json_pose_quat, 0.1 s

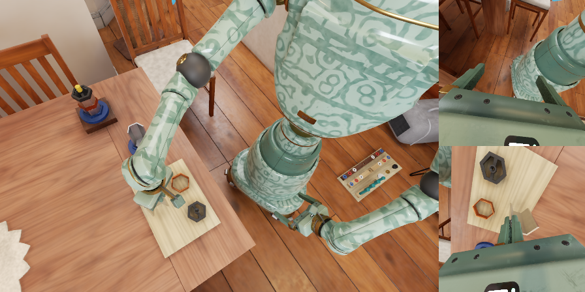R 595 -203 857, 0 0 -100, 96 27 0, 3. L 308 127 701, -21 -74 -64, -96 27 0, 110. Base. Camera 666 28 1544, -40 -26 -88, -62 78 5
{"right": {"position": [0.595, -0.203, 0.857], "rotation": [0.002, 0.603, 0.797, -0.001], "gripper": 0.003}, "left": {"position": [0.308, 0.127, 0.701], "rotation": [0.338, 0.547, -0.722, 0.255], "gripper": 0.110}, "base": [0.000, 0.000, 0.000]}

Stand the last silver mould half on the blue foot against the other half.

{"right": {"position": [0.585, -0.218, 0.879], "rotation": [0.002, 0.460, 0.888, -0.001], "gripper": 0.000}}
